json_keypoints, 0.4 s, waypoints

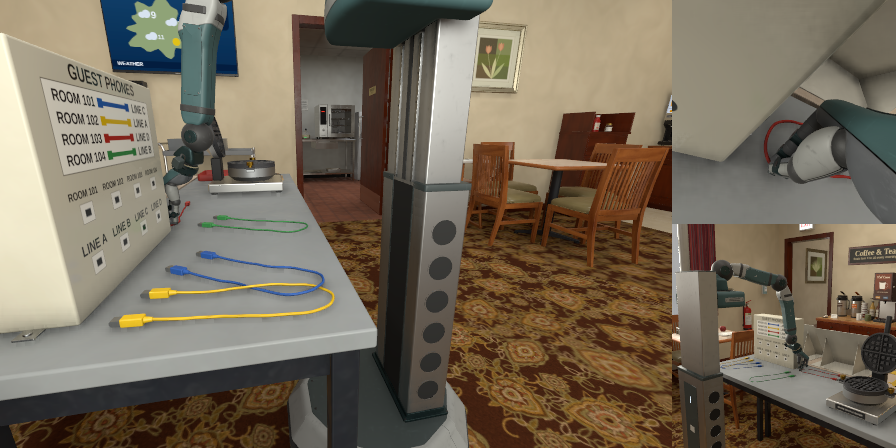R 559 -131 796, -9 10 -99, 92 -37 -12, 0, tips 15 41 125, 17 51 125, 6 44 69. Base. Camera 296 763 1023, -20 -94 -28, -98 21 0
{"arm": {"points": [570.2, -143.2, 915.2, 549.9, -127.5, 797.5, 568.3, -134.9, 795.0], "thumb": [15.2, 41.4, 124.8], "index": [16.7, 50.5, 125.3], "middle": [6.3, 43.7, 69.1]}, "base": [0.0, 0.0, 0.000]}

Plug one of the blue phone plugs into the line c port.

{"arm": {"points": [561.6, -150.1, 944.9, 541.6, -133.3, 827.4, 559.7, -141.3, 824.8], "thumb": [16.3, 56.5, 119.7], "index": [19.6, 36.5, 119.3], "middle": [6.3, 43.7, 64.2]}}
